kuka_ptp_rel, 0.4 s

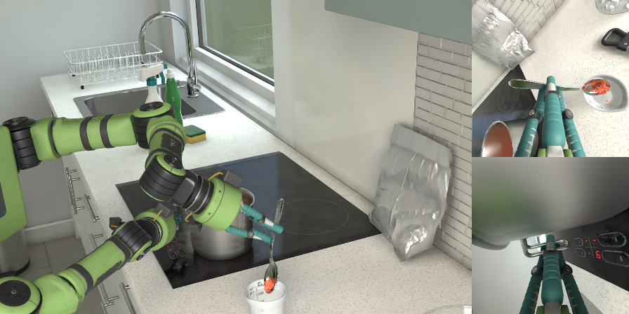R joints 65 -5 -88 80 -77 20 -160, 360 335 63, -13 95 -28, 53 -17 -83, 12. L joints 97 23 -94 87 42 -97 86, 657 179 160, 66 47 -59, 49 -86 -15, 17. Torso joints 720. Camera 1026 -760 710, -39 84 -37, 92 39 -6

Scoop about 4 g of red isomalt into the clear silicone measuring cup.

R: PTP_REL {A1 -0.68, A2 -0.09, A3 0.11, A4 -0.40, A5 0.14, A6 0.13, A7 -0.90}
R: GRIP(0.2)
L: PTP_REL {A1 -0.45, A2 -7.57, A3 -9.67, A4 1.05, A5 -11.23, A6 -9.69, A7 5.86}
L: GRIP(0.0)
SET_torso({t1 4.0})
